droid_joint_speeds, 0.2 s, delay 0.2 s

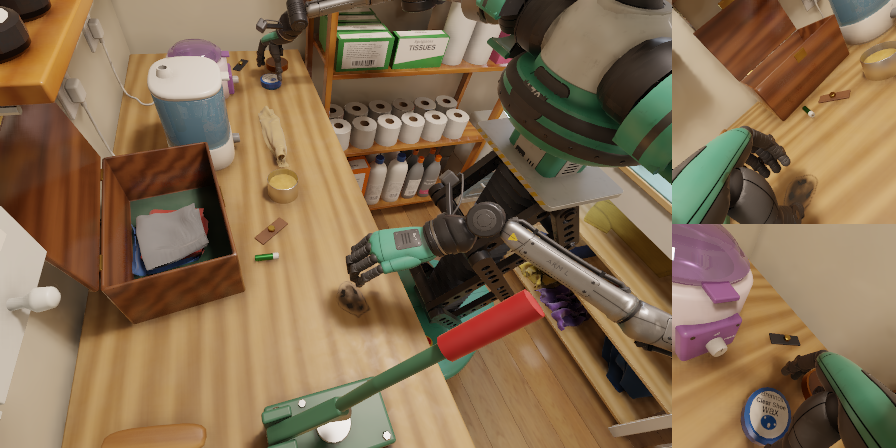R joints 52 73 -62 68 48 -56 74, 499 -643 55, 7 3 -100, 42 -91 0, 92, tips 15 -5 124, 24 100 126, 6 104 125, -10 40 66, -21 39 59. L joints 27 63 -49 132 22 -59 57, 430 154 85, 16 -8 -98, -96 20 -18, 44, tips 15 -17 124, 21 -76 125, 4 -76 125, -13 -77 122, -28 -78 109. Torso joints 325. Base. Camera 630 441 614, -24 -58 -78, -96 26 10

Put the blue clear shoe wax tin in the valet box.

[-0.05, -0.08, -0.01, -0.12, -0.03, 0.10, 0.02, 0.07, 0.000, -0.008, -0.001, 0.000, 0.000, 0.000, 0.000, -0.007, 0.000, 0.000, 0.000, 0.000, 0.000, 0.000, 0.000, 0.00, 0.00, 0.00, 0.00, 0.00, 0.00, 0.00, 0.54, 0.000, 0.000, 0.000, 0.000, 0.000, 0.000, 0.000, 0.000, 0.000, 0.000, 0.000, 0.000, 0.000, 0.000, 0.000, 0.000, 0.000, 0.000, 0.00]
